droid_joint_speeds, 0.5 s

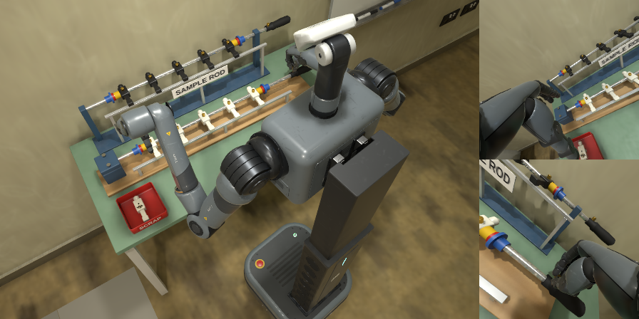R joints -3 38 -6 100 27 -56 17, 540 -406 131, 0 -1 -100, 100 -7 0, 2, tips 16 37 124, 24 54 124, 6 58 124, -14 43 56. L joints 8 20 13 137 24 -109 8, 468 337 372, 0 0 -100, -100 0 0, 96, tips 17 13 122, 29 -106 123, 6 -107 125, -18 -107 121. Torso joints 834. Base. Camera -323 515 1390, 44 -30 -85, -63 -78 -4

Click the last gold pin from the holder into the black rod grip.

[0.00, -0.01, -0.01, -0.02, -0.01, 0.02, 0.00, 1.00, 0.000, 0.000, 0.000, 0.000, 0.000, 0.000, 0.000, 0.000, 0.000, 0.000, 0.000, 0.000, 0.00, 0.00, 0.00, 0.00, 0.00, 0.00, 0.00, 0.00, 0.000, 0.000, 0.000, 0.000, 0.000, 0.000, 0.000, 0.000, 0.000, 0.000, 0.000, 0.000, 0.000, 0.000, 0.000, 0.000]
